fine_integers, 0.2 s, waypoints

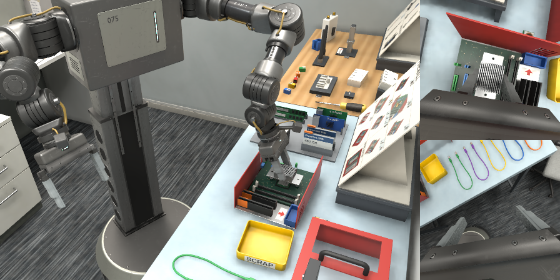R 480 -358 233, 46 9 -88, 20 -98 0, 110. L 608 206 68, 39 18 -90, 42 -91 0, 47. Base. Camera 1223 -523 857, -66 48 -58, 61 79 -3
48037,-35848,23340,-29907,-2951,-7404,11000,60811,20644,6810,-29095,-6445,-6518,4744,0,0,0

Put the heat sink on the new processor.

48046,-35892,23313,-29905,-2949,-7401,11000,60823,20647,6695,-29090,-6437,-6523,4362,-7,0,-3
